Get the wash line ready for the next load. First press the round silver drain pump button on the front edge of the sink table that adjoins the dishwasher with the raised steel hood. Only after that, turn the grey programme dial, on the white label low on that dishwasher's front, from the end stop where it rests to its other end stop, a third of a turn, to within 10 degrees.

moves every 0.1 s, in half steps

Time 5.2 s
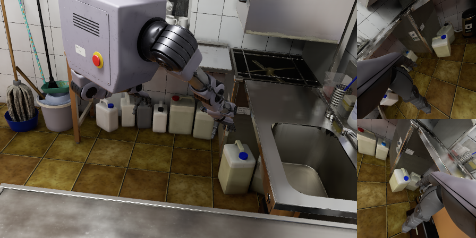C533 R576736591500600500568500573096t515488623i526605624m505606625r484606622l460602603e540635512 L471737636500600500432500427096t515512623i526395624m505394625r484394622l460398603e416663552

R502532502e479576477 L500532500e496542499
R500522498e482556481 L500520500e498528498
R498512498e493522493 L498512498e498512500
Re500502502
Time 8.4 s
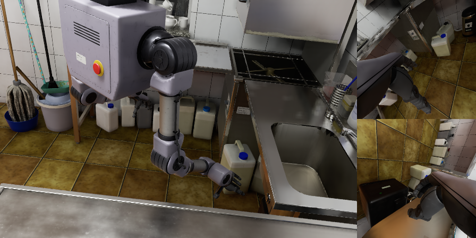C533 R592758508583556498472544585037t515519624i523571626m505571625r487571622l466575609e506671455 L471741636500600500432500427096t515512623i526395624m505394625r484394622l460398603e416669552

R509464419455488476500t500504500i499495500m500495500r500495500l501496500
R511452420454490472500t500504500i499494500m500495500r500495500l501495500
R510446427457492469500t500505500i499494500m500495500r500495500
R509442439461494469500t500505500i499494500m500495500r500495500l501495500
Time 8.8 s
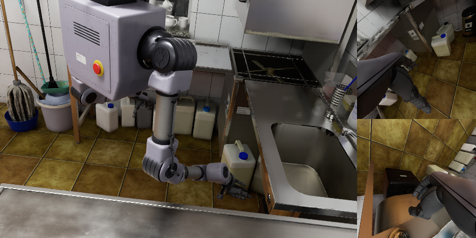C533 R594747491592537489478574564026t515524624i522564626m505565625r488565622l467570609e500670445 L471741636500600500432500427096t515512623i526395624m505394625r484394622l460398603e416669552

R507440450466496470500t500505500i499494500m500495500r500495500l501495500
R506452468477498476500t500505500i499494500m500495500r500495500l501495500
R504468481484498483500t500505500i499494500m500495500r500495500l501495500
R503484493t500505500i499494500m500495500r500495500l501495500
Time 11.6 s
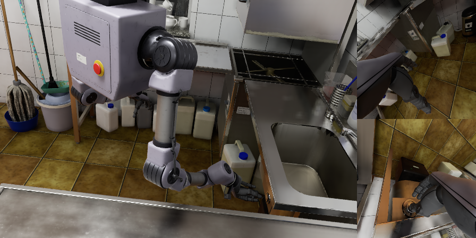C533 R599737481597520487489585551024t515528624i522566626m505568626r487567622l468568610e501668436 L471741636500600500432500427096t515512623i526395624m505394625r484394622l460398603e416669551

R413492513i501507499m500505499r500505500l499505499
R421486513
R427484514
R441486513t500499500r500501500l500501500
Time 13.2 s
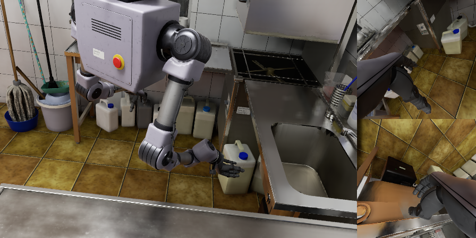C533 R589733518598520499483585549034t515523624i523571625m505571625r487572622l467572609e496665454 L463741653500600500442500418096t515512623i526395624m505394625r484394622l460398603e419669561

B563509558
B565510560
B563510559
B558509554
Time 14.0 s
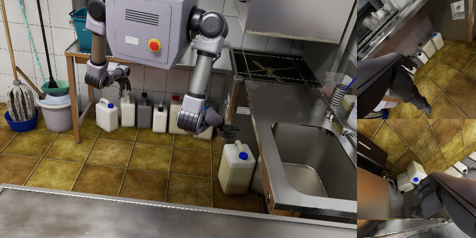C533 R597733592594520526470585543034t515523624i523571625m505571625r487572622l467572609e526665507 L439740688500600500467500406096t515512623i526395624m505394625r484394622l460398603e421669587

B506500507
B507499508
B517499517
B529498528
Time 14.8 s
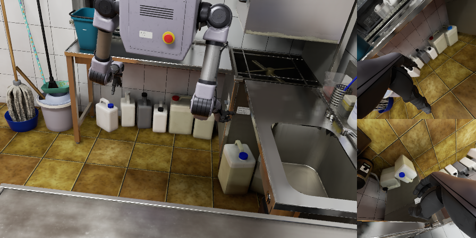C533 R596733635588520542463585537034t515523624i523571625m505571625r487572622l467572609e540665536 L423741702500600500484500401096t515512623i526395624m505394625r484394622l460398603e423669599

B565498563
B569498567
B570498568
B568498566
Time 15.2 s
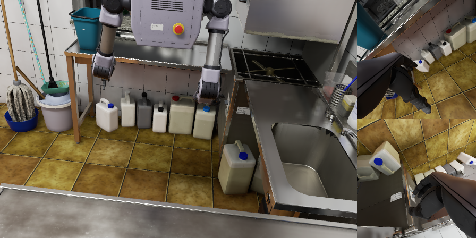C533 R585733683578520559457585529034t515523624i523571625m505571625r487572622l467572609e550665574 L403740715500600500503500400096t515512623i526395624m505394625r484394622l460398603e423669614

B567498565
B563498561
B558498556
B551498550
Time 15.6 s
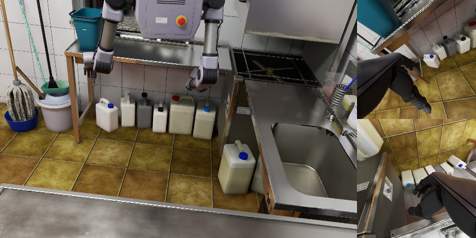C533 R568733724567520572452585521034t515523624i523571625m505571625r487572622l467572609e552665612 L383740723500600500521500402096t515512623i526395624m505394625r484394622l460398603e421669627

B543498543
B535499534
B523499524
B510501514
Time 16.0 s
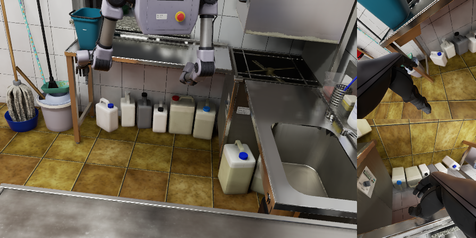C533 R556733744560520578450585517034t515523624i523571625m505571625r487572622l467572609e550665633 L372740725500600500530500405096t515512623i526395624m505394625r484394622l460398603e418669634

R503500493500500498500
hold
R500500500500500500500
hold
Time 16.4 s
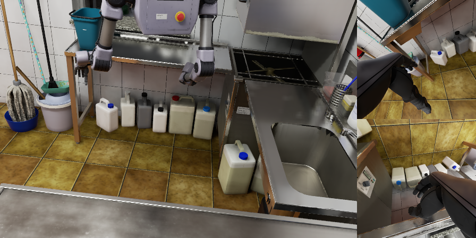C533 R556733743560520578451586516034t515523624i523571625m505571625r487572622l467572609e550665634 L372741724500600500530500405096t515512623i526395624m505394625r484394622l460398603e418669634

hold
hold
hold
R500504500 L500504500
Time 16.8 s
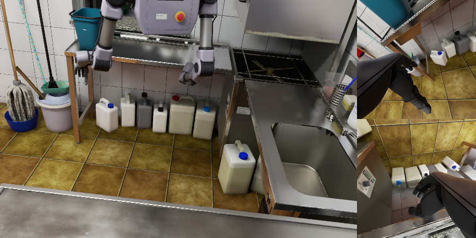C533 R556733743560520578451586516034t515523624i523571625m505571625r487572622l467572609e550665634 L372741724500600500530500405096t515512623i526395624m505394625r484394622l460398603e418669634

R500512500e500512500 L500512500e500512500
R500520500e500522500 L500520500e500522500
R500526500e500528498 L500526500e500530498
R500532500e500534498 L500532500e500534500
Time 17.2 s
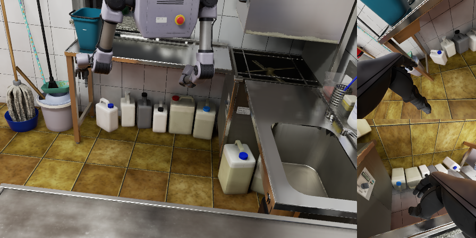C533 R556738743560520578451586516034t515523624i523571625m505571625r487572622l467572609e550669634 L372745724500600500530500405096t515512623i526395624m505394625r484394622l460398603e418673634

R500540500e500540500 L500538500e500540500
R500544500e500542502 L500544500e500542500
R500552500e501544504 L500552500e501542504
R500552500e501544504 L500552500e501542504
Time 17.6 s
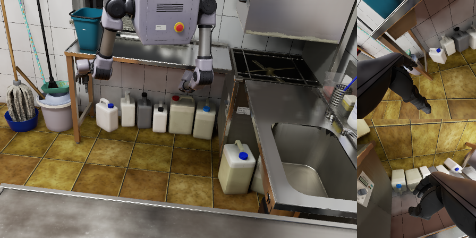C533 R556748743560520578451586516034t515523624i523571625m505571625r487572622l467572609e550678635 L372756724500600500530500405096t515512623i526395624m505394625r484394622l460398603e418681635

R500548500e500544502 L500548500e500544502
R500542500e500544500 L500542500e500544500
R500540500e500542498 L500540500e500542500
R500542500e500542500 L500542500e500542500
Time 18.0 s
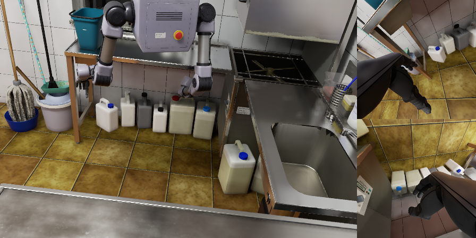C533 R556757743560520578451586516034t515523625i523571625m505571625r487572622l467572609e550687635 L372765724500600500530500405096t515512623i526395624m505394625r484394622l460398603e418691635

R500542500e500542500 L500542500e500542500
R500542500e500542500 L500542500e500542500
R500542500e500542500 L500542500e500542500
R500542500e500542498 L500542500e500544500
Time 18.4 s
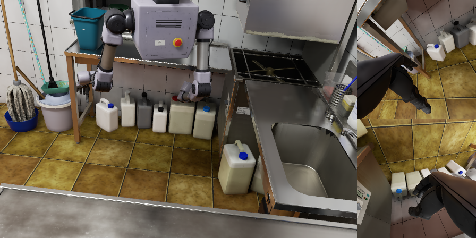C533 R556766743560520578451586516034t515523625i523571625m505571625r487572622l467572609e550696635 L372774724500600500530500405096t515512623i526395624m505394625r484394622l460398603e418699635

R500542500e500542500 L500542500e500544500
R500542500e500542500 L500542500e500542500
R500540500e500542500 L500540500e500542500
R500544500e500542500 L500542500e500542500
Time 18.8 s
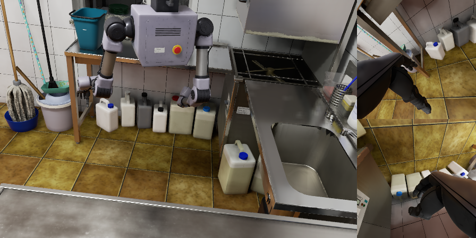C533 R556775743560520578451586516034t515523624i523571625m505571625r487572622l467572609e550705635 L372783724500600500530500405096t515512623i526395624m505394625r484394622l460398603e418708635

R500544500e500542500 L500542500e500542500
R500540500e500542500 L500542500e500542500
R500542500e500542500 L500544500e500542500
R500542498e500542500 L500542500e500542500
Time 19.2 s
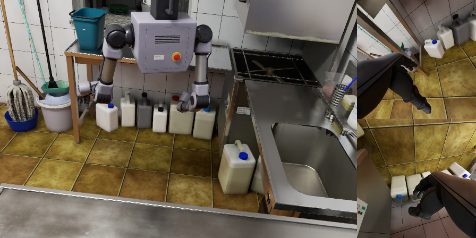C533 R556784743560520578451586516034t515523625i523571625m505571625r487572622l467572609e550714635 L372792724500600500530500405096t515512623i526395624m505394625r484394622l460398603e418717635

R500542500e500542500 L500540500e500542500
R500540500e500542498 L500540500e500542498
R500540500e500542500 L500542500e500542500
R500544500e500542500 L500544500e500542500
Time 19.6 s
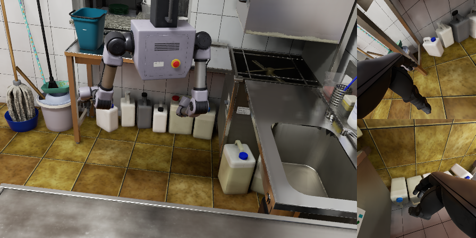C533 R556793743560520578451586516034t515523624i523571625m505571625r487572622l467572609e550723635 L372801724500600500530500405096t515512623i526395624m505394625r484394622l460398603e418726635

R500546500e500544502 L500544500e500542500
R500544500e500542500 L500542500e500542500
R500538500e500540498 L500538500e500542498
R500540500e500542498 L500540500e500542500
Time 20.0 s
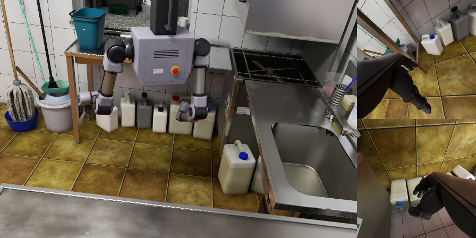C533 R556802743560520578451586516034t515523624i523571625m505571625r487572622l467572609e550732635 L372810724500600500530500405096t515512623i526395624m505394625r484394622l460398603e418736635

R500542500e500542500 L500544500e500542500
R500544500e500542500 L500544500e500542500
R500540500e500542500 L500540500e500542500
R500540500e500542500 L500540500e500542498
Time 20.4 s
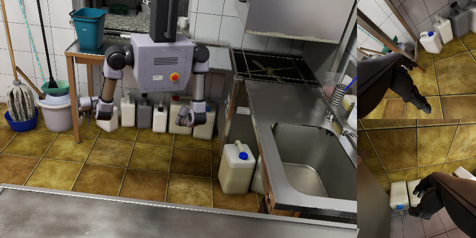C533 R556811743560520578451586516034t515523624i523571625m505571625r487572622l467572609e550741635 L372819724500600500530500405096t515512623i526395624m505394625r484394622l460398603e418745635

R500540500e500542500 L500540500e500542500
R500542500e500542500 L500540500e500542500
R500538500e500542498 L500538500e500542498
R500532500e499540494 L500532500e499542496
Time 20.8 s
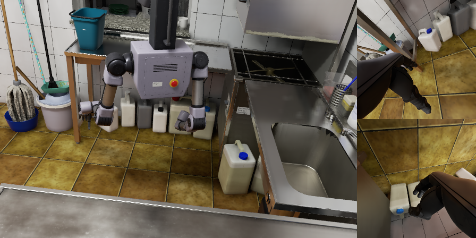C533 R556820743560520578451586516034t515523624i523571625m505571625r487572622l467572609e550750635 L372827724500600500530500405096t515512623i526395624m505394625r484394622l460398603e418754635

R500524500e499532494 L500524500e499534496
R500518500e500522498 L500518500e500522498
R500510500e500510500 L500510500e500510500
hold
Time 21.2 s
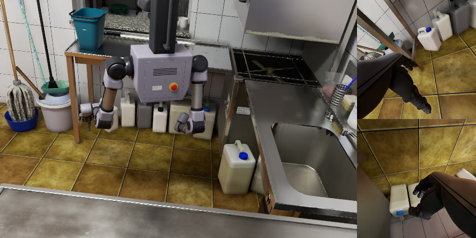C533 R556823743560520578451586516034t515523624i523571625m505571625r487572622l467572609e550755634 L372830724500600500530500405096t515512623i526395624m505394625r484394622l460398603e418759634

hold
hold
R511494506500506500500
R527486513500516498500
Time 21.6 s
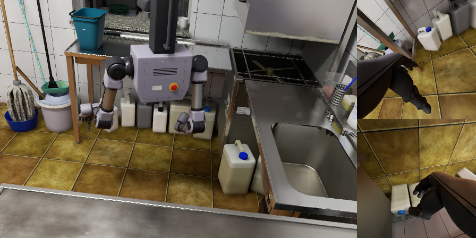C533 R557822743562520576451586518034t515523624i523571625m505572625r487572622l467572609e550755634 L372830724500600500530500405096t515512623i526395624m505394625r484394622l460398603e418759634

R548472526502530498500
R566462534504540497500
R579452540503548495500
R581448540501550496500
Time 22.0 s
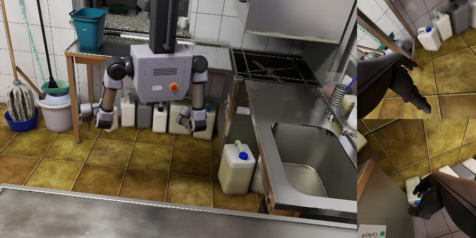C533 R572813749582517555461586532034t515523625i523571625m505572625r487572622l467572609e553757642 L372830724500600500530500405096t515512623i526395624m505394625r484394622l460398603e418759634

R581442540501550496500
R579438540503550495500
R579432540503552495500
R577426540503552493500
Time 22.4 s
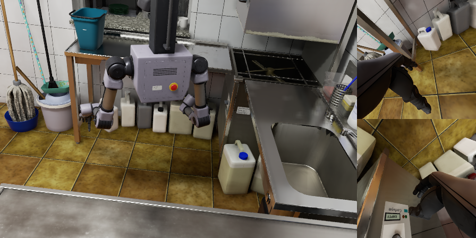C533 R590800756597513522478587545034t515523625i523571625m505572625r487572622l467572609e560759658 L372830724500600500530500405096t515512623i526395624m505394625r484394622l460398603e418759634

R572424537503548493500
R561430531501542494500
R545446520501532496500
R527466511502520498500
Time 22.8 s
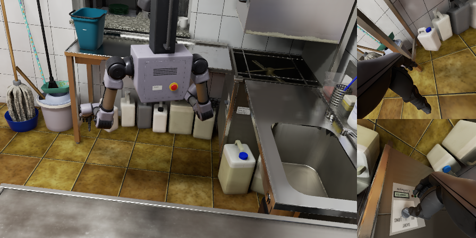C533 R601786761599510496494586550034t515523625i523571625m505572625r487572622l467572609e566757675 L372830724500600500530500405096t515512623i526395624m505394625r484394622l460398603e418759634

R511484504500510498500
R502496500
hold
hold
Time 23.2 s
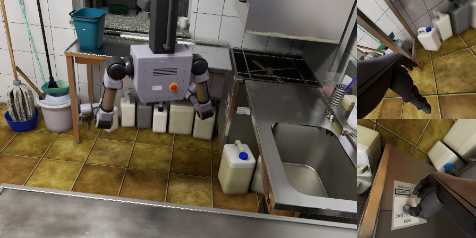C533 R602785761599509493495587550034t515523625i523571625m505572625r487572622l467572609e567757677 L372830724500600500530500405096t515512623i526395624m505394625r484394622l460398603e418759634

hold
hold
hold
hold
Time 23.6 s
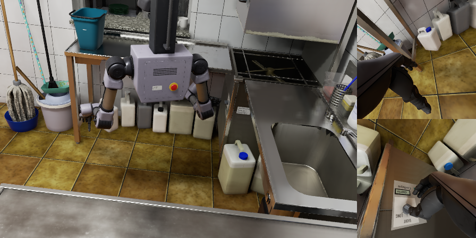C533 R602785761599509493496587550034t515523625i523571625m505572625r487572622l467572609e567757677 L372830724500600500530500405096t515512623i526395624m505394625r484394622l460398603e418759634

hold
R512502500t500504500i500497500m500497500r500496500l501496500
R524502499t500506500i500496500m500496500r500495500l501495500
R538502499i500496500m500496500r500495500l501495500
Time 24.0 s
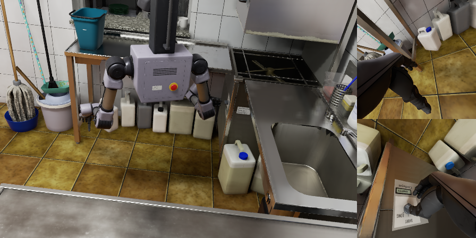C533 R605786761599509493496587550027t515526625i522568625m505569625r487568622l467568609e569756677 L372830724500600500530500405096t515512623i526395624m505394625r484394622l460398603e418759634

R542502498t500505500i500496500m500495500r500494500l501495500
R540502498502500502500t500505500i500496500m500495500r500494500l501495500
R534500498i500496500r500494500l501496500
R524500497t500504500i500495500m500495500r501494500l501496500
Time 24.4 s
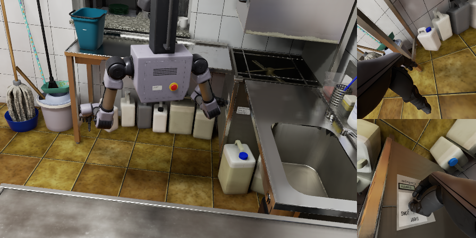C533 R613786761599510493495586550017t515532625i522564625m505563625r488561622l469563609e576753676 L372830724500600500530500405096t515512623i526395624m505394625r484394622l460398603e418759634

R514500499t500505500i500495500m500495500r501494500l501496500
Ri500495500r501494500l501496500
Rt500500499i500495500m500495500r501494500l501496500
R504500499t500500499i500495500m500495500r500499499l501496500
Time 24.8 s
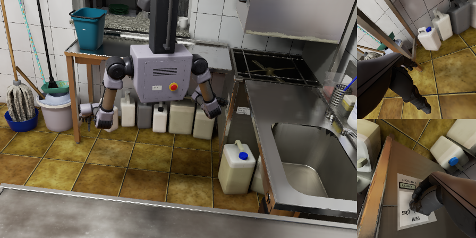C533 R614786761599510493495586551011t515532625i521558625m505558625r488556623l470558609e578753676 L372830724500600500530500405096t515512623i526395624m505394625r484394622l460398603e418759634

Ri500495500m500495500l501495500
Ri499495500m500497500l501495500
Rt501507499i500497499m500499499r500499499l501496500
Rt502518494i499492496m500496497r500498499
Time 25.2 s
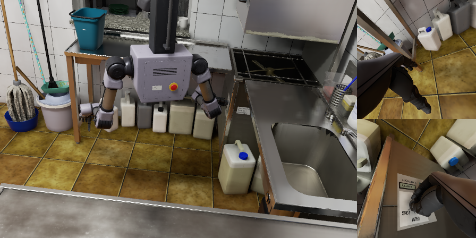C533 R614786761599510494495586551009t515532625i521556626m505556626r488556621l471553609e578753676 L372830724500600500530500405096t515512623i526395624m505394625r484394622l460398603e418759634

R504500499508502498500t503528489i499487493m500493496r500497499
R504500501520502500500t503530487i499485493m500492496
R502502502537502501500m500491496l500499500
R502502502551502500500r500496498
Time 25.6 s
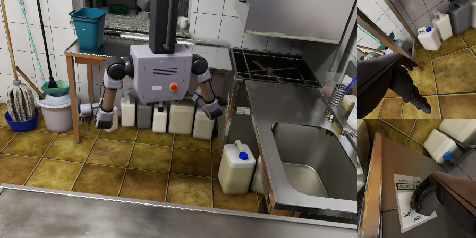C533 R614786761599511494496575566005t514536623i521555625m505556625r488557622l471552609e579753673 L372830724500600500530500405096t515512623i526395624m505394625r484394622l460398603e418759634

R503504504559502501500t505526489
R501504504565502502500
R501502504565502502500
R501502504565500502500
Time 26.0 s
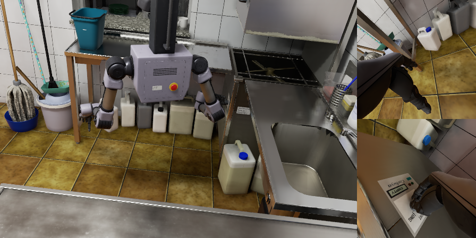C533 R614787762599513497497539592004t515536623i521555625m505556625r488556621l471551609e581752666 L372830724500600500530500405096t515512623i526395624m505394625r484394622l460398603e418759634

R501502504565500502500
R501502504566502504500r500498499
R501502506566502504500
R501502506565502502500
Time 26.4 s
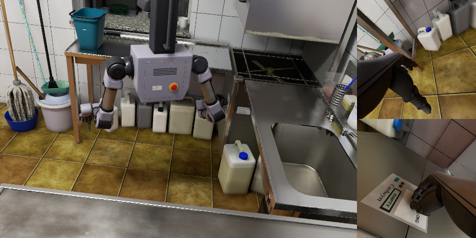C533 R614787763599514503498492600004t514536623i521555625m505555625r488556620l471551609e582752663 L372830724500600500530500405096t515512623i526395624m505394625r484394622l460398603e418759634

R501502504564502502500
R501502506564502502500
R501500506565502502500
R501500506566502504500
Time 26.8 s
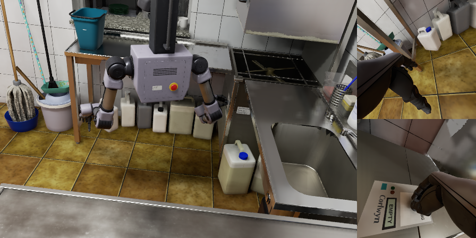C533 R615786764599512508500447585004t514536624i521555625m505555624r488556620l471551609e578753667 L372830724500600500530500405096t515512623i526395624m505394625r484394622l460398603e418759634

R501500506564502504500
R501500506564502504500
R501500504560502503500
R499500504551502502500
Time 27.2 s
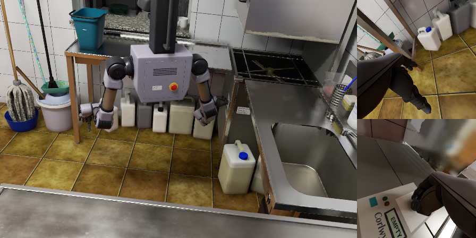C533 R615786764599508511501416555004t514536624i521555625m505555624r488556620l471551609e572755678 L372830724500600500530500405096t515512623i526395624m505394625r484394622l460398603e418759634

R499500504537502503500
R499502504523500504500
Rt506527488i499485494m500492498r500499500
hold
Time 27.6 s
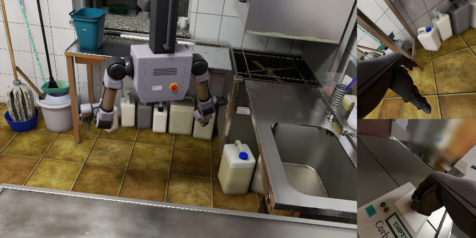C533 R614785764599507512501410543005t514536624i521554625m505556624r488557621l471551609e568755684 L372831724500600500530500405096t515512623i526395624m505394625r484394622l460398603e418759634

hold
R500500502500500500500
hold
hold
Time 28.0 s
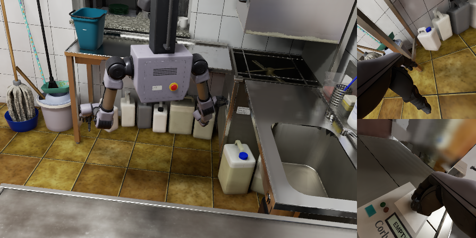C533 R614785764599507512501410543005t514535624i521554625m505555625r488557621l471551609e568755684 L372830724500600500530500405096t515512623i526395624m505394625r484394622l460398603e418759634

hold
R500500500500500500500
hold
Rt507528487
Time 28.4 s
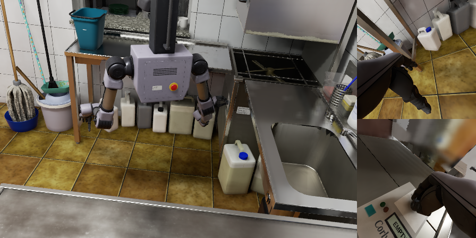C533 R614785764599506511500410543005t514535624i521554625m505555625r488557621l471551609e568755684 L372830724500600500530500405096t515512623i526395624m505394625r484394622l460398603e418759634

hold
Rt505520493i499490496m500495498
R500502502496498503500t501506499i500497499m500498500r500499500
R500504502493498505500t500499500i500501500m500501500r500501500
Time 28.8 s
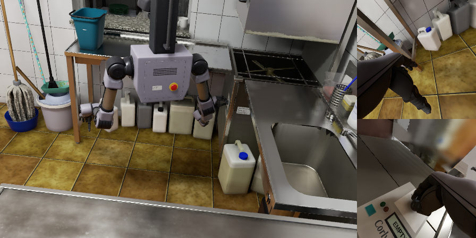C533 R614785764599507512501411545006t514534624i521555626m505556625r488557621l471551609e569755684 L372830724500600500530500405096t515512623i526395624m505394625r484394622l460398603e418759634

R498504500491498504500l500501500
R494504501490498502500m500501500r500502500l500502500
R482502503t500499500i500500499
R466502502498500500500t500496500i500502500m500503500r500504500l499504500
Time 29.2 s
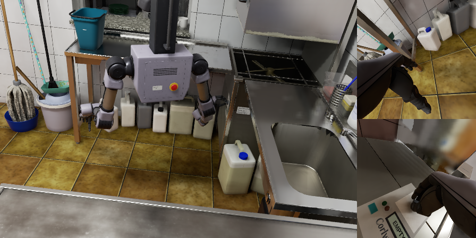C533 R612786765599509512502413549009t514533624i521557625m505558625r488559621l471553609e569755681 L372831724500600500530500405096t515512623i526395624m505394625r484394622l460398603e418759634

R448502504t500493500i501510500m500507500r499507500l498509500
R438500504t501491500i501512500m500510500r499509500l497513500
R436498506t501490500i501512500m500512500r499510501l497516500
R442500505t501492500i501509500m500510500r499510501
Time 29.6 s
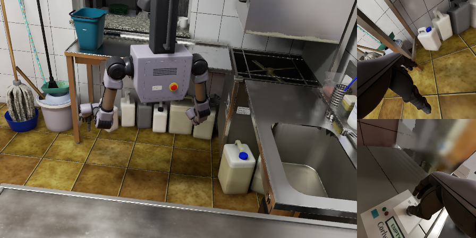C533 R599786766599509512502413549031t515523624i522569625m505569625r487570621l468568609e562757681 L372830724500600500530500405096t515512623i526395624m505394625r484394622l460398603e418759634

R454500503r499506500l498509500
R468500502r500502500l499504500
R484500501
R496500501
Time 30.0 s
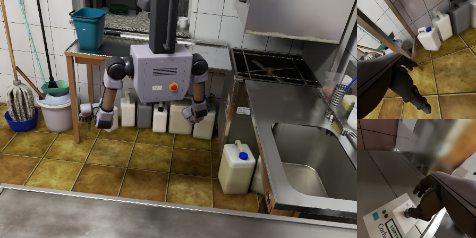C533 R593786766599509512502413549039t515520624i523573626m505573625r487573622l466574609e558758682 L372830724500600500530500405096t515512623i526395624m505394625r484394622l460398603e418759634

hold
hold
hold
hold
